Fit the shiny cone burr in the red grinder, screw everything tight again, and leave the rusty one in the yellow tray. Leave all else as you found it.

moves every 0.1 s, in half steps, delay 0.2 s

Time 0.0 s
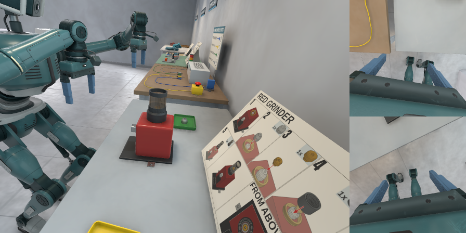C526 R423565402500600499480499402110e390540343 L457548493500600500480500402110e420526549

hold
R500496500 L500496500
R500484500e500484500 L500484500e500484500
R500470500e500468500 L500470500e500468500
R500456500e500458500 L500458500e500458500
R500448500e501454502 L500450500e501454498
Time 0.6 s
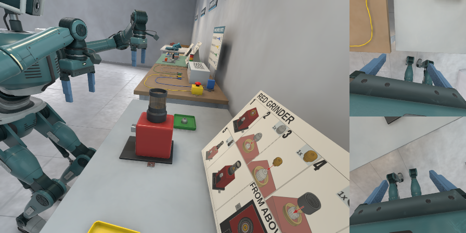C526 R423562402500600499480499402110e390536343 L457544493500600500480500402110e420523549

R500448500e501452502 L500448500e501454498
R500454500e500456500 L500452500e501456498
R500458500e500458500 L500458500e500458500
R500460500e500458500 L500460500e499458502
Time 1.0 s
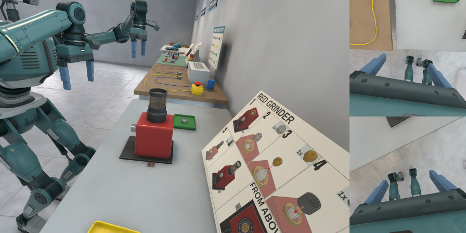C526 R423550402500600499480499402110e390526343 L457532493500600501480500402110e420513549

R500458500e500458500 L500458500e500458500
R500460500e500458500 L500458500e500458500
R500460500e500458500 L500460500e500458500
R500462500e498460499 L500464500e499460502
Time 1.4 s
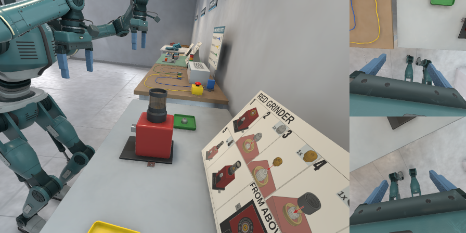C526 R423542402500600499480499402110e390517343 L457524493500600501480500402110e420504549

R500472500e499466498 L500472500e499466504
R500488500 L500486500e499480504
hold
hold
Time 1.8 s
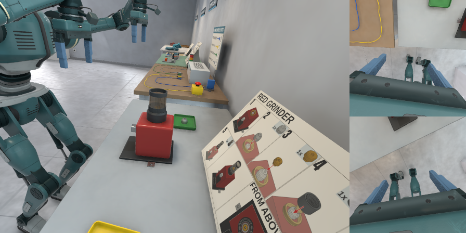C526 R423536402500600499480499402110e390510343 L457518493500600500480500402110e420496549

hold
hold
R500498500
B505497500
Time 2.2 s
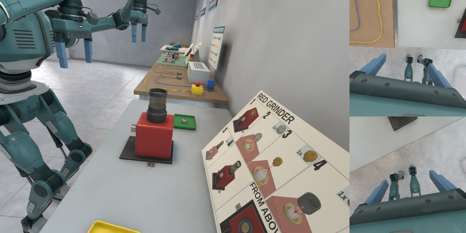C526 R423536402500600499480499402110e390511343 L457519493500600500480500402110e420497549

B514491501
B526484501
B537478502
B546473502
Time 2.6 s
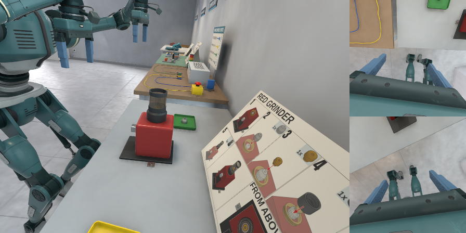C526 R430536396500600499480499402110e395510339 L463518487500600500480500402110e424497545

B551470503
B553468503
B552468502
B549470502
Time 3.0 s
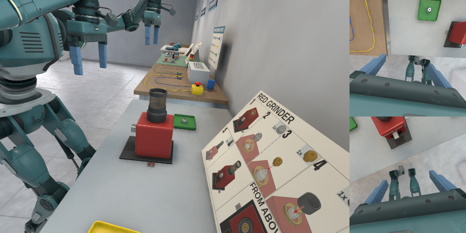C526 R447536382500600499481499402110e414510322 L480519473500600500481500402110e442497529

B542475502
B533481502
B522487501
B511493501
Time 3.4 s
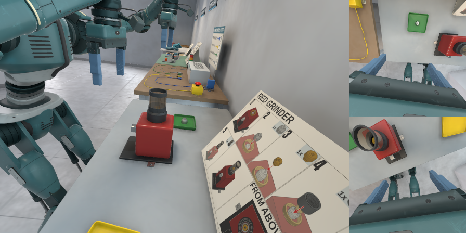C526 R464536367499600500481500402110e431510308 L496519459500600501481501402110e458497515

hold
hold
hold
hold
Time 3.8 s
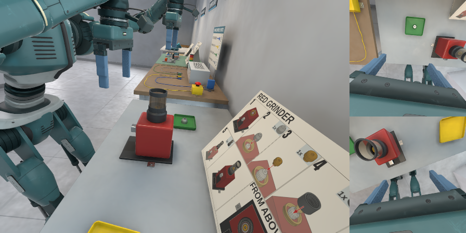C526 R466536366500600499481499402110e434510306 L498519457500600501482500402110e460497513

hold
hold
R505498485500530500496e482474484 L498500479500508500500e503490490
R510498467500560500491e463448470 L495500453498516499494e507476477
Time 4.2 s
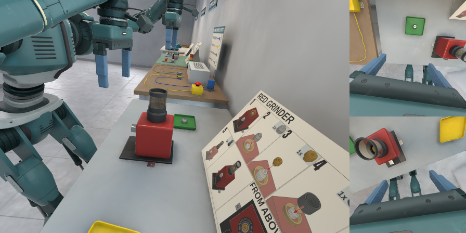C526 R466536366500600499479499402110e434510306 L498519457500600500481500402110e460497513

R512496452501584498500e450430466 L493500419498528499500e511456457
R514494446501598498494e450444471 L490500393500538500495e513442435
R517494443502604501500e461472476 L489502382500542500500e520454420
R517496443502604501495 L489506378500544500496
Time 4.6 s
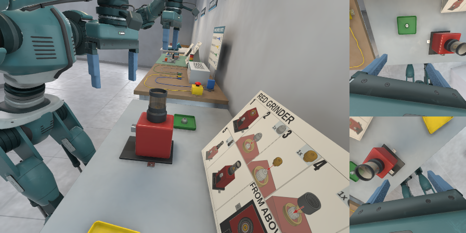C526 R468535357500600499430500428095e425498300 L497519441500600500463500407099e462488503

R517496443500606500500 L490512378498544499500
R515494444500604500494 L490514380498542499495
R515494444500604500500 L487518381498542499500
R515496444500604500494e477492487 L489528382499544498496
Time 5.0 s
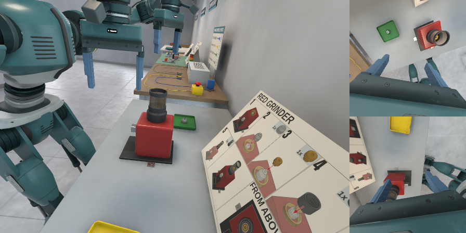C526 R472534343500600500400500509084e419497295 L494521412499600500432500427090e468486483

R515496442500606500500 L491544389499544498500
R517496444500606500495 L491556403500540500500
R517504444498606499500 L494558438500528500500
R515510448498600499497 L498552472498516499500
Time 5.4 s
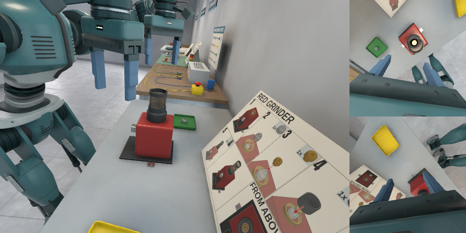C526 R475533330500600501437499578073e415497293 L492531389500600501413500451086e470490462

R510518461500580500500 L500534494498506499500
R507524477500556500500 L502516501
R503518489500530500500
hold
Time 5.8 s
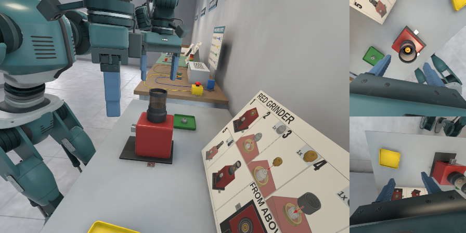C526 R477537323500600500483500598070e413498291 L492537387500600500411500455086e471494459

hold
hold
R500500500
hold
hold
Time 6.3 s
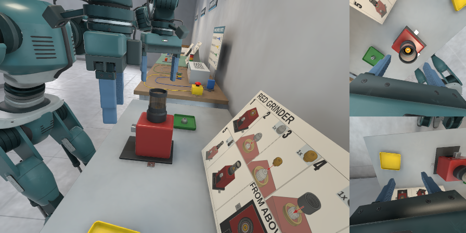C526 R477538323500600500487500599070e412499291 L492538387500600500411500455086e471494459

hold
L501524496
L502548492500502500493e504516495
Re498492501 L502570492
R500500500 L501576496500500500490
L502564501
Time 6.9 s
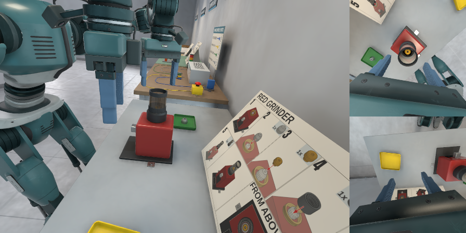C526 R477538323500600500487500599070e412498291 L492544386500600500410500456082e472497459

L501542502
L500522500
hold
hold
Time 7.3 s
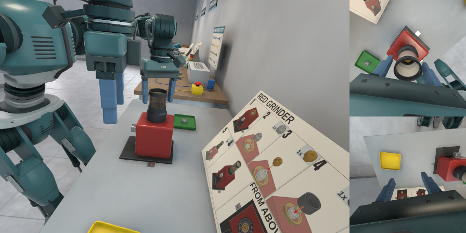C526 R477538323500600500487500599070e412498291 L493556387500600500411500455076e473502459

L500500500500500500460
L500500500500500500460
L500500500500500500460
L500500500500500500460
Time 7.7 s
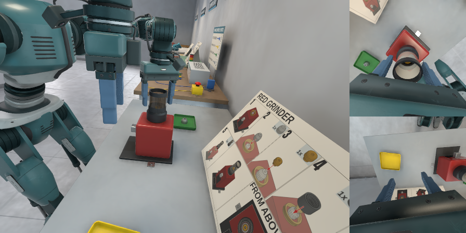C526 R477538323500600500487500599070e412498291 L492557386500600500411500455069e473502459

L500500500500500500460
L500500500500500500490
L500500500500500500490
L500500500500500500490
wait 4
L500500500500452500500
L500498500500406500500
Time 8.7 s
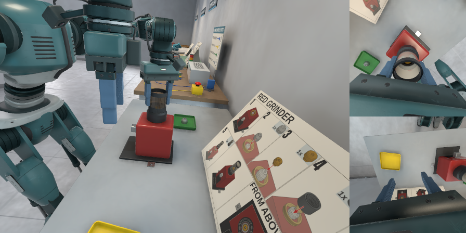C526 R477538323500600500487500599070e412498291 L492557386500600500411500455057e473502459

L500498500500386500500
L500498500500384500500
L500498500500386500500e497484497
L500498500499386502500
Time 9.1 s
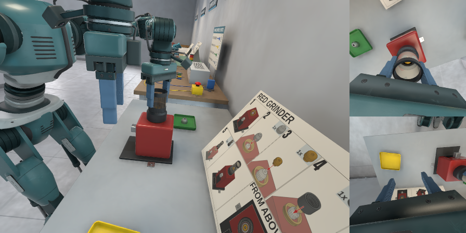C526 R477538323500600500487500599070e412498291 L492557386500600500457500410057e473501459

L500498500499386502500
L500498500499386502500
L498498499499386502500
L498498499498388501500e496482501
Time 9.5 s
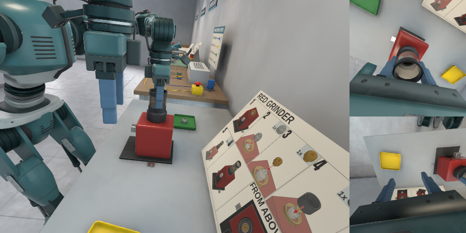C526 R477538323500600500487500599070e412498291 L493557386501600500540500408057e472498459

L499498498498386501500
L499498498498386501500
L499498498498386501500
L499498498498386501500
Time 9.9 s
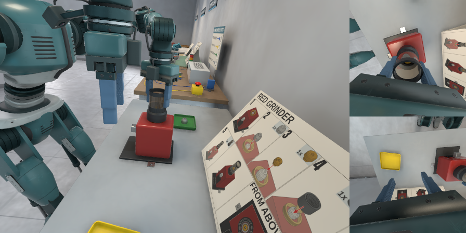C526 R477538323500600500487500599070e412498291 L493557387501600501595500469057e471495458

L499498498496386501500e494480500
L499498498496386501500
L499498498498386499500
L499498498498388499500
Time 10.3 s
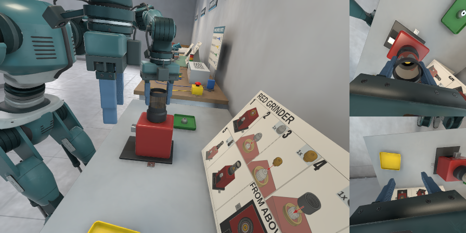C526 R477538323500600500487500599070e412498291 L493557387500600501580499561057e470491457

L499498498498386499500
L499498498498386499500e490476497
L499498498498386499500
L499498498498386499500
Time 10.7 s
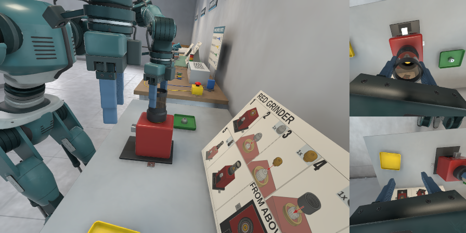C526 R478538323500600500487500599070e412498291 L493557387500600501507499600057e468487456

L499498498498388499500
L499498498498388499500
L499498498498388499500e483472489
L499498498498390499500
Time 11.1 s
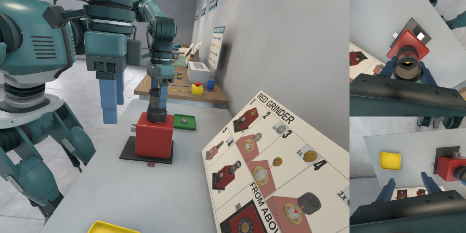C526 R477538323499600500487500599070e412498291 L493557387499600501430499571057e466483454

L499498498498408499500
L499498498498432499500
L499498498498464499500
L499498498499488498500
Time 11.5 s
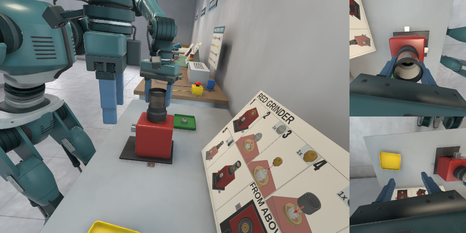C526 R477538323500600500487500599070e412498291 L493557387499600501401499510057e463478451

hold
hold
L499498498499502498515
L499498498498502499512
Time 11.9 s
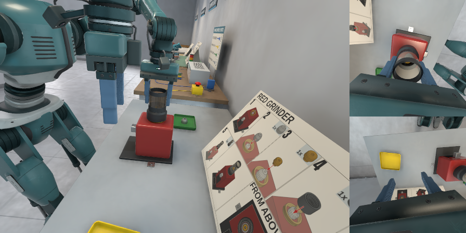C526 R478538323500600500487500599070e412498291 L493557387500600500400499504057e463478451

hold
hold
L500502500501508498500
L500500500501550498500
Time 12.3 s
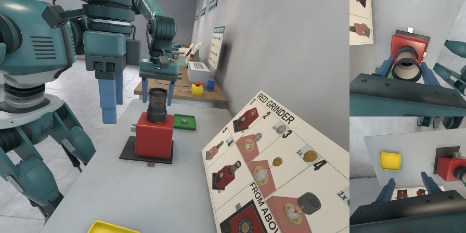C526 R477538323500600500487500599070e412498291 L492556386500600500400500505069e463478451

L500500500501596498500
L502500501500616500500
L499500502500618500500
L500500500501618498500
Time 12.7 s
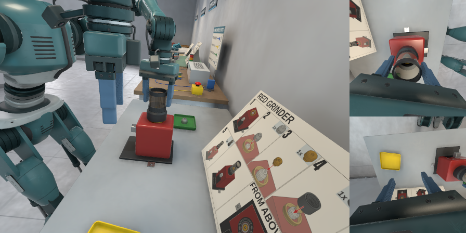C526 R477538323500600500487500599070e412498291 L492556386500600500414500550069e465481454

L500500500501620498500
L502500501501620498500
L502502501501620498500
L500502500500618500500
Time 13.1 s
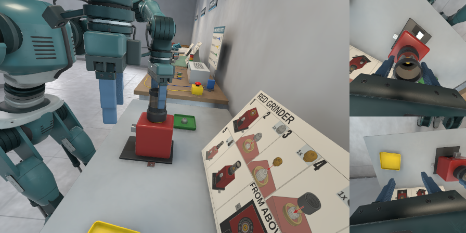C526 R477538323500600500487500599070e412498291 L492556386500600500485500599069e468487456

L500500500500620500500e507516506
L500500500501618498500
L499500502501620498500
L500500500500620500500
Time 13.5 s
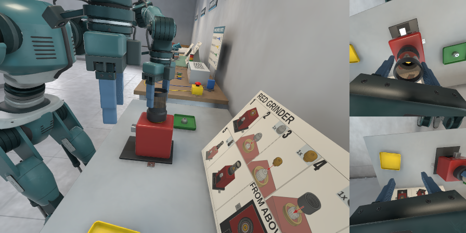C526 R477538323500600500487500599070e412498291 L493556386500600500568500573069e470491457

L500500500500620500500
L500500500501620498500
L500500500501612498460
L500500500500570500460
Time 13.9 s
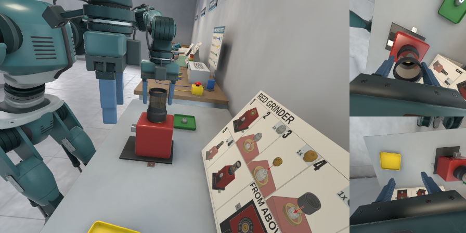C526 R477538323500600500487500599070e412498291 L492556386500600500598500482069e471495459

L502500501500524500460
L500500500500504500460
L500500500500492500490
L500500500500450500490e497486497
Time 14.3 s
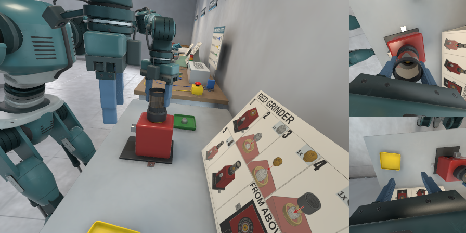C526 R477538323500600500487500599070e412498291 L492556386500600500588500452057e472496459

L500500500500408500490
L500500500500388500500
L500500500499384502500
L500500500499384502500
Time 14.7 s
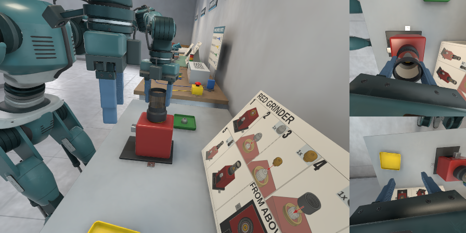C526 R477538323500600500487500599070e412497291 L493556386500600500600500507057e471493458

L498500499499384502500e491480495
L498500499499384502500
L498500499498384501500
L498500499498384501500
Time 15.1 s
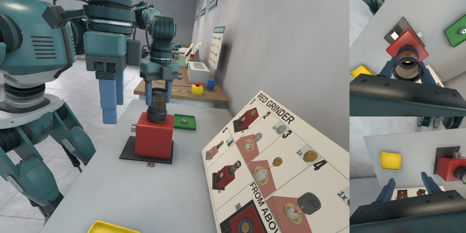C526 R477538323499600500487500599070e412498291 L493556386501600501559499581057e469489457

L496500499498384501500
L497500497498384501500e490478493
L497500497498384501500
L497500497496384501500
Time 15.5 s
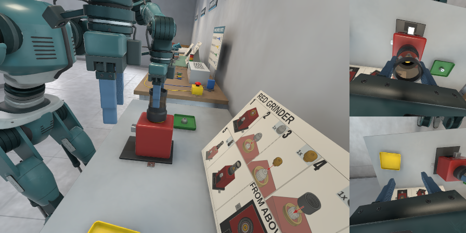C526 R478538323500600500487500599070e412498291 L493556387501600501487499599057e467485455

L497500497496386501500
L497500495496384501500
L497500495496390499500e483474487
L497500495496422499500
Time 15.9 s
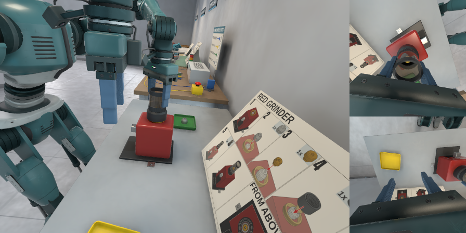C526 R477538323500600500487500599070e412498291 L493556387500600501410499544057e465481453

L497500495496456499514
L497500495496482499512
hold
hold
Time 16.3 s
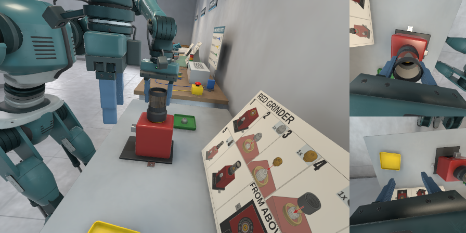C526 R477538323500600500487500599070e412498291 L492556386500600500400500505069e463478451

L502500499500500500500
hold
L500500500
hold
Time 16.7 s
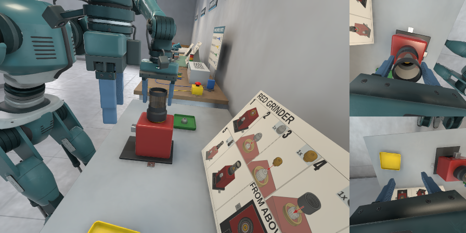C526 R477538323500600500487500599070e412498291 L493556386500600500400500505069e463478451

hold
L500500500500548500500
L500500500501596498500
L500500500501612498500
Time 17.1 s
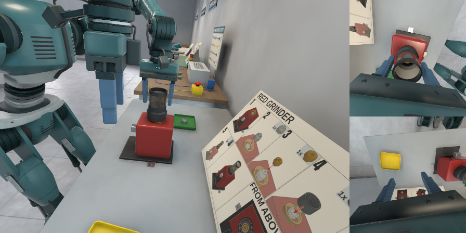C526 R477538323500600500487500599070e412498291 L492556386500600500402500519069e463479452

L500500500500614500500
L502500501500614500500
L502502501501614498500
L500500500501614498500
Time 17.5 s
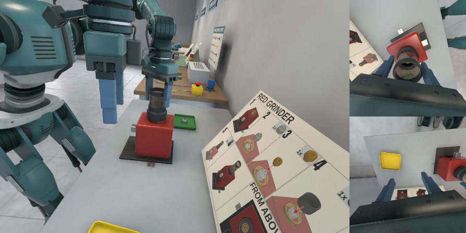C526 R477538323500600500487500599070e412498291 L492556386500600500450500586069e467484455

L499500502500614500500
L500500500500614500500
L502500501501614498500e507514506
L500500500501614498500
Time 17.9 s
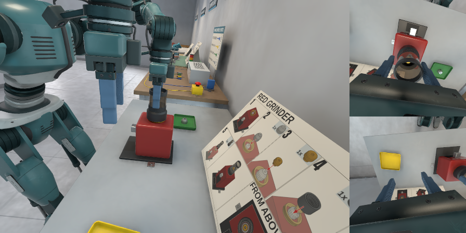C526 R477538323500600500487500599070e412498291 L492556386500600500533500595069e469489457

L500500500500614500500
L500502500500614500500
L500500500500614500500
L500500500500616500500
